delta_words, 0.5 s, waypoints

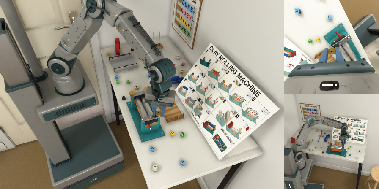R 67 678 556, 0 100 0, -98 -1 22, 24. Camera 796, 0 72 70, 100 0 0

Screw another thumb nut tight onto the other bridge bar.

R right 0 cw 66 close 23
